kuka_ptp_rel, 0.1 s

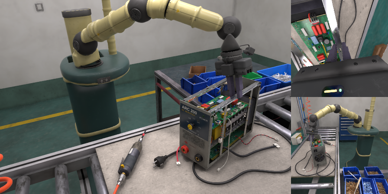R joints -30 61 22 51 -30 59 -56, 636 416 302, 26 5 -97, 92 31 26, 17. Torso joints 780. Camera 1178 -114 670, -84 30 -46, 37 93 -6

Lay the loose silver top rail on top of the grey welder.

PTP_REL {A1 0.00, A2 0.31, A3 0.03, A4 -0.73, A5 0.04, A6 0.36, A7 -0.30}
GRIP(0.0)
